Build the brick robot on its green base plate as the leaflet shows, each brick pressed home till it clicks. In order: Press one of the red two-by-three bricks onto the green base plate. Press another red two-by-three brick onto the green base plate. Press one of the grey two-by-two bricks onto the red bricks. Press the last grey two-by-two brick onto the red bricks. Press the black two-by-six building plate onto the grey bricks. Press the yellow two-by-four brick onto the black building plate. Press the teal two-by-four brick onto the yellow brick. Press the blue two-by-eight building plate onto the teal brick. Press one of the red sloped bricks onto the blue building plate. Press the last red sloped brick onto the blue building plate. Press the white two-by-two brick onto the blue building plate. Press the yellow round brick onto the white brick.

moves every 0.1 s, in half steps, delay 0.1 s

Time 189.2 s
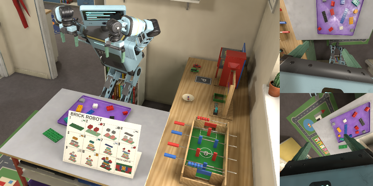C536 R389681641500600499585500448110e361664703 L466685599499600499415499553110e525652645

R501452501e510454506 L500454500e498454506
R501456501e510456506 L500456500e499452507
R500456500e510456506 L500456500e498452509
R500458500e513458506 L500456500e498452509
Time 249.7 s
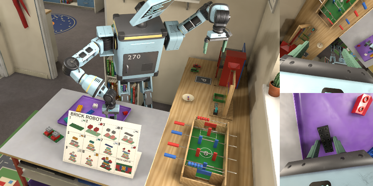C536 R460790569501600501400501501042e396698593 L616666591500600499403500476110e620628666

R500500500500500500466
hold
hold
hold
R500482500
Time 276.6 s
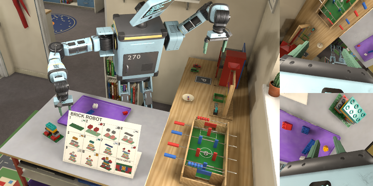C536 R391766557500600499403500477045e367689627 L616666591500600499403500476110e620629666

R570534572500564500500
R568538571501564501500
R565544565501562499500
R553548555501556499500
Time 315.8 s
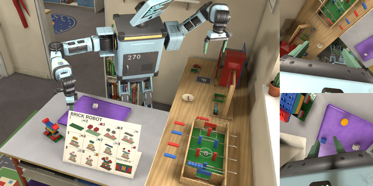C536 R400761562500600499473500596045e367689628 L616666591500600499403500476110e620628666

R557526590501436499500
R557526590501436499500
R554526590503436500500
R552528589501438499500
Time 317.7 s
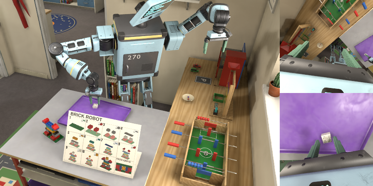C536 R427783607501600501401501511045e364692634 L616666591500600499403500476110e620628666

R497522500500498500500
R499524501
R501518501
R500510500
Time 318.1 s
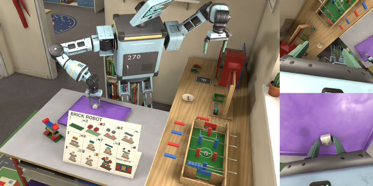C536 R427788607501600501401501510045e365694632 L616666591500600499403500476110e620628666

hold
hold
hold
R500500500500500500460
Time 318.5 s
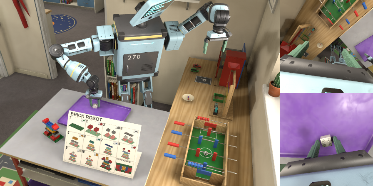C536 R427789607501600501401501510045e365694632 L616666591500600499403500476110e620628666

R500500500500500500460
R500500500500500500465
hold
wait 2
R500480500
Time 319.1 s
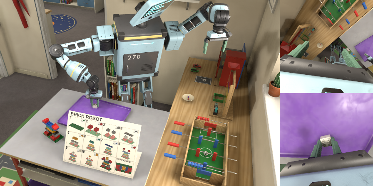C536 R427789607501600501401501510031e365694632 L616666591500600499403500476110e620628666

R500458497500506500500
R489442485500524500500
R475436468500542500500
R459442447501554501500
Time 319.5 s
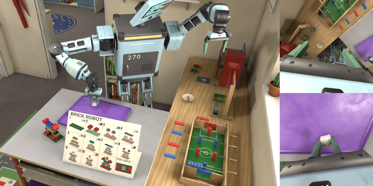C536 R426781605501600500402501518031e364692636 L616666591500600499403500476110e620628666

R446454431501560501500
R439464422500564500500
R436470419500564500500
R436474419499564501500
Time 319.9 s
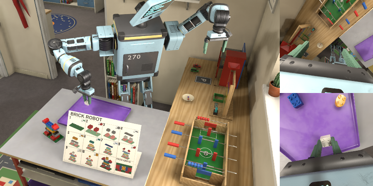C536 R415770591501600501419500559031e362689641 L616666591500600499403500476110e620628666

R437476417499562501500
R436478419499562501500
R434478418499564501500
R434478418499564501500
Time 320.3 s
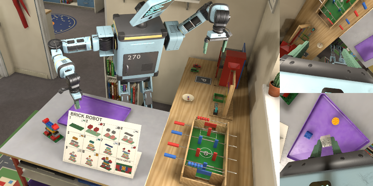C536 R401765573501600500456500590031e363689637 L616666591500600499403500476110e620628666

R435478416500564500500
R437478417500562500500
R437480417499562501500e524498446
R434486418499564501500e530496439
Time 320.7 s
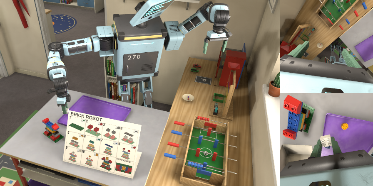C536 R387760555502600500503500600031e367690628 L616666591500600499403500476110e620628666

R434492418500562503500
R445508430500554503500
R458522444499546501500
R473528468497530503500
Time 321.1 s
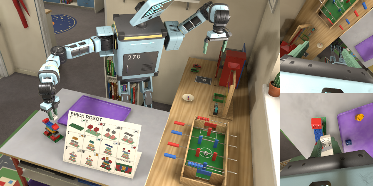C536 R374758537502600500547499588031e375690613 L616666591500600499403500476110e620628666

R488526487499516501500
R496518499500508503500
hold
hold
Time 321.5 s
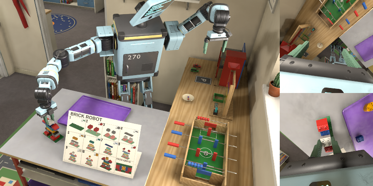C536 R370763533501600500561500579031e379692608 L616666591500600499403500476110e620628666

R500502500
hold
hold
hold
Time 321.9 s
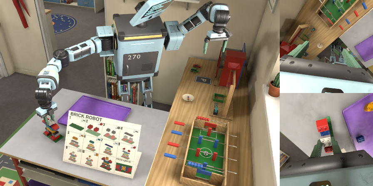C536 R370764533500600500561500579031e379692608 L616666591500600499403500476110e620628666

R500502503
R500506503
R500508503
R500508500
R499504499
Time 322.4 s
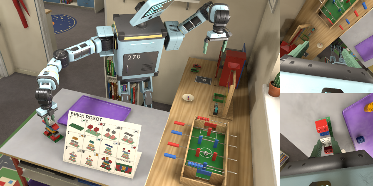C536 R370765533500600500561500579031e379693608 L616666591500600499403500476110e620628666

R497502497
R499502499
R500502503
R500502500
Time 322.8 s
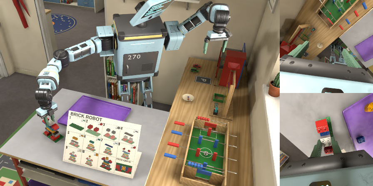C536 R370765533500600500561500579031e379693608 L616666591500600499403500476110e620628666

R500502497
hold
R501502499
R501510501
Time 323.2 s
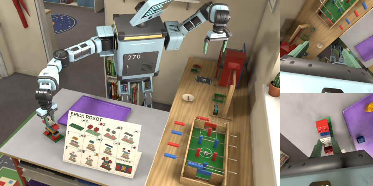C536 R370765533500600500561500579031e379693608 L616666591500600499403500476110e620628666

R499520501
R499526501
R499526501
R500528500
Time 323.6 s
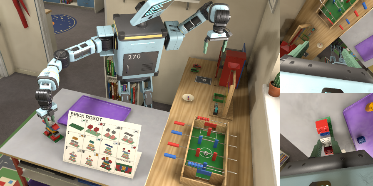C536 R370766533500600499561500579031e379693608 L616666591500600499403499476110e620628666

hold
R499516501
R499506501
R500502500
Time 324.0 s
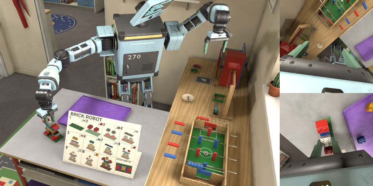C536 R370766533500600499561500579031e379694608 L616667591500600499403500476110e620628666

hold
hold
hold
R500502500500500500514
hold
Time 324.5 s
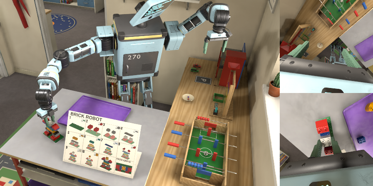C536 R370766533500600499561500579031e379693608 L616666591500600499403500476110e620628666

hold
hold
hold
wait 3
R500482500
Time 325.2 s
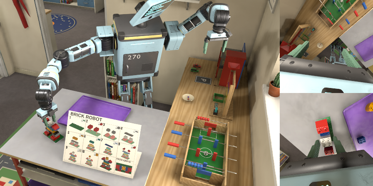C536 R370766533500600499561500579045e379693608 L616666591500600499403500476110e620628666

R502462504500496500500
R507452522501484499500
R515458543501468499500
R524482567500458500500
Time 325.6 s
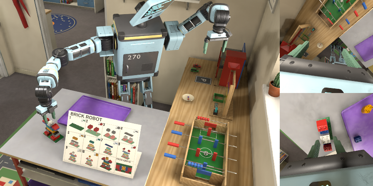C536 R371759535501600500556500583045e376691611 L616666591500600499403500476110e620628666

R532512584500452500500
R534530591501450499500
R534538589501450499500
R532544587503450500500
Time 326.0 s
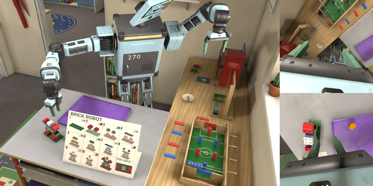C536 R377760552501600499525500597045e367689627 L616666591500600499403500476110e620628666

R534548589503450500500
R532550584501450499500
R530554577501450499500
R524556561501456499500e493502526
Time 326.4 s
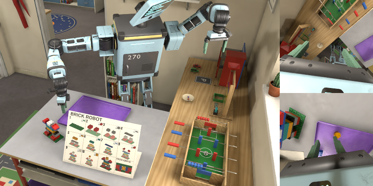C536 R384770571500600500487500599045e362688640 L616666591500600499403500476110e620628666

R517554544501464499500e495506512
R507542525500476500500e499504501
R503528508500486500500e502500494
R502518504e502502491
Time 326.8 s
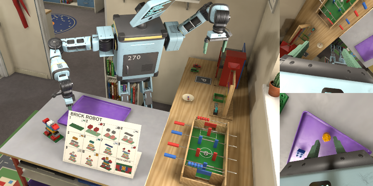C536 R388781581500600500460500592045e362689644 L616666591500600499403500476110e620629666

R500508500e503502497
R500502500500500500500e501500499
Re500500500
hold
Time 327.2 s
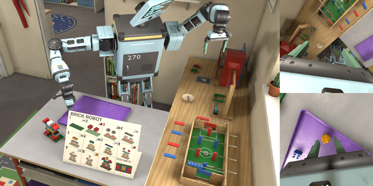C536 R388783582500600501458499591045e362689643 L616666591500600499403500476110e620629666

hold
hold
hold
hold
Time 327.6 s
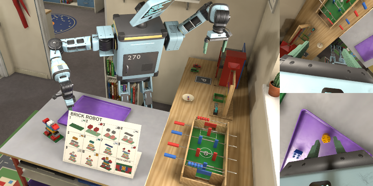C536 R388783582500600501458499591045e362689643 L616666591500600499403500476110e620629666

R501508499
R503516497
R501522499
R500524500
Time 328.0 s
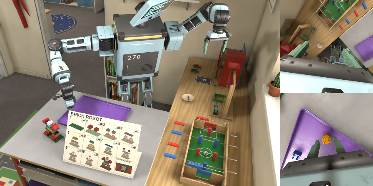C536 R389785581500600501458499591045e362689641 L616666591500600499403500476110e620629666

R500518500
R500510500
R500504500
hold
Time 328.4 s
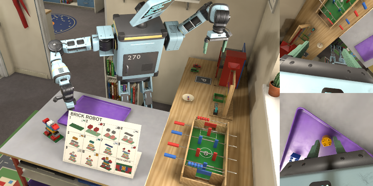C536 R389789581500600501458499591045e363690639 L616666591500600499403500476110e620629666

hold
R500500500500500500460
R500500500500500500460
R500500500500500500460
R500500500500500500469
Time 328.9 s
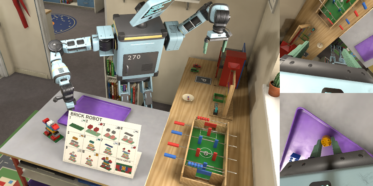C536 R389789581500600501458499591031e363690639 L616666591500600499403500476110e620629666

hold
hold
R500480500
R500458497500504500500
R495442485500518500500
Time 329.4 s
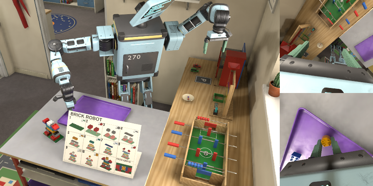C536 R389786581500600501458500591030e362690640 L616666591500600499403500476110e620629666

R488434471500532500500
R480432450500542500500
R473436434500548500500
R471442421500550500500
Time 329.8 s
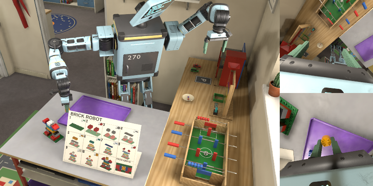C536 R385772573501600500483500598030e362688642 L616666591500600499403500476110e620629666

R469446417500550500500
R469452414499548501500
R466456411499550501500e526498432
R466462411499550501500
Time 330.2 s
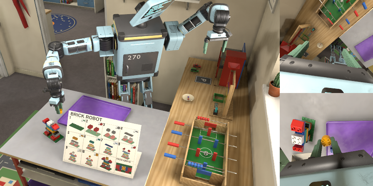C536 R379760555501600500520499598030e365689631 L616666591500600499403500476110e620629666

R465466410499548501500
R470488423499542501500
R475504435499536501500
R483518461499524501500
